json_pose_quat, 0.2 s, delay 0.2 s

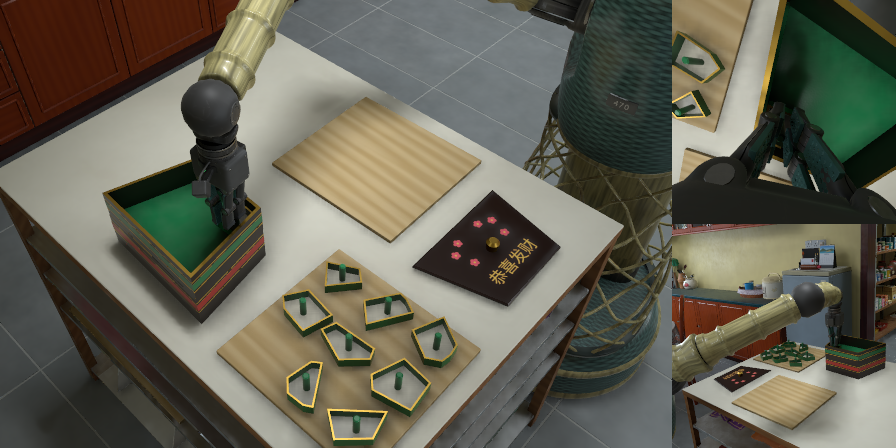R 876 -445 143, -1 -1 -100, 3 -100 1, 11. Base. Camera 1444 212 1049, -54 -40 -74, -60 80 0
{"arm": {"position": [0.876, -0.445, 0.143], "rotation": [0.003, 1.000, 0.017, -0.004], "gripper": 0.011}, "base": [0.000, 0.000, 0.000]}

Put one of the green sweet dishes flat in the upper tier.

{"arm": {"position": [0.873, -0.444, 0.129], "rotation": [0.002, 1.000, 0.017, -0.004], "gripper": 0.000}}
